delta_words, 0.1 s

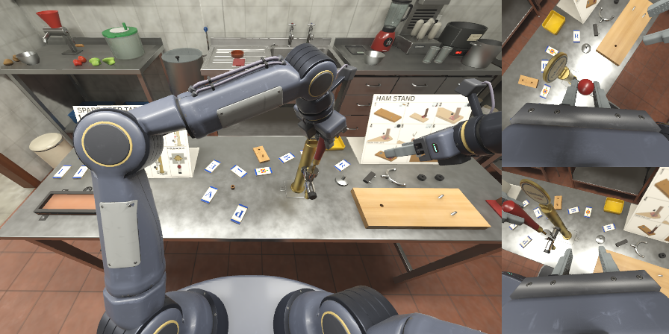R 365 325 339, -24 79 57, 92 0 39, 50. L 191 328 380, 43 87 25, 49 1 -87, 28. Base. Head 0 49. Camera 657, 0 75 66, 100 0 0

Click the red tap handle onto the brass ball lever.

R right 0 L left 1 down 4 close 28 B500500500 E499500
